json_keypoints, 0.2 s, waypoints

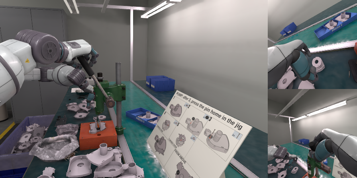R 711 -158 1161, 11 77 -63, 81 30 50, 16, tips 22 50 150, 31 83 155, 5 90 157. L 784 214 839, 0 0 -100, -90 -44 0, 29, tips 24 -24 133, 25 -92 135, 9 -54 93. Base. Camera 724 -904 1231, 26 94 -23, 96 -27 1
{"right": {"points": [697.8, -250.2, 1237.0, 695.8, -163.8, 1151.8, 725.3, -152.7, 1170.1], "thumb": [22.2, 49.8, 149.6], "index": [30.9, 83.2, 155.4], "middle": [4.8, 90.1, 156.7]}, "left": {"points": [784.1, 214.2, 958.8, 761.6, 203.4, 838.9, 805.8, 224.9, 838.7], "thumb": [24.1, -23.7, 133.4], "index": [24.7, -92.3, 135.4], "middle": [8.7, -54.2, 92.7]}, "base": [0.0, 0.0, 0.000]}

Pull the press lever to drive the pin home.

{"right": {"points": [674.1, -253.1, 1224.5, 682.5, -164.6, 1143.1, 699.1, -157.9, 1155.0], "thumb": [23.0, 57.8, 146.7], "index": [29.8, 63.6, 149.8], "middle": [6.0, 72.2, 151.6]}, "left": {"points": [782.0, 213.1, 960.8, 759.7, 202.6, 840.8, 804.0, 224.1, 840.8], "thumb": [24.1, -23.4, 133.4], "index": [24.7, -92.3, 135.5], "middle": [8.8, -54.8, 92.9]}, "base": [0.2, 0.0, 0.000]}
